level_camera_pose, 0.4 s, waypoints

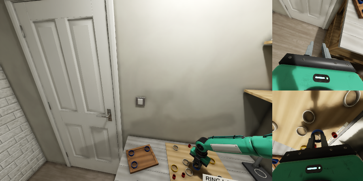R 443 764 466, 1 100 -1, 58 -1 -82, 20. L -330 742 177, -1 73 68, 100 1 1, 30. Base. Camera 1605, 0 35 94, 100 0 0
R611691367501600499558499418020 L418686294499573568600501501030 B500500500

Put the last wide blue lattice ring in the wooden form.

R587691373501600499568499426024
